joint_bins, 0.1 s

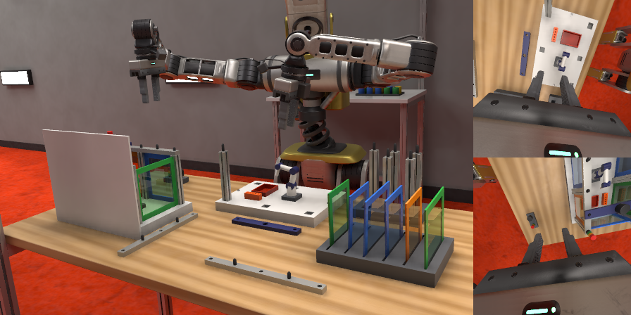R joints 116 74 -88 99 -78 115 -58, 380 -401 315, 0 0 -100, 100 -9 0, 39. L joints 100 35 -82 105 -74 90 -23, 406 70 253, -1 -21 -98, -100 8 0, 33. Torso joints 418. Base. Camera 1548 579 477, -84 -49 -24, -49 87 -7

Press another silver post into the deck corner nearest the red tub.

128 128 128 128 128 128 128 90 132 145 125 136 130 133 120 78 128 128 128 128
